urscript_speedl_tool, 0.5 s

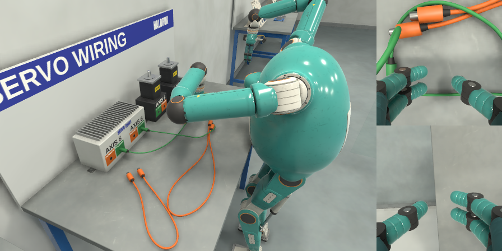R 355 503 1425, -1 100 0, -40 -1 -92, 27, tips 0 -22 145, 12 21 147, -12 21 147. L 39 638 1004, -1 100 2, -45 1 -89, 28, tips 0 23 145, 12 -22 146, -12 -22 146. Base. Camera 699, 0 57 82, 100 0 0

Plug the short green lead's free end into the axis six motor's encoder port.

speedl(in_tool([0.000, 0.000, 0.000, 0.00, 0.00, 0.00]), a=5) # right
rq_move(202) # right
set_thumb([0.000, 0.000, 0.000]) # right
set_index([0.000, 0.000, 0.000]) # right
set_middle([0.000, 0.000, 0.000]) # right
speedl(in_tool([-0.003, -0.132, 0.020, 0.00, 0.00, 0.00]), a=5) # left
rq_move(199) # left
set_thumb([0.000, 0.000, 0.000]) # left
set_index([0.000, 0.000, 0.000]) # left
set_middle([0.000, 0.000, 0.000]) # left
set_base([0.000, 0.000, 0.000])
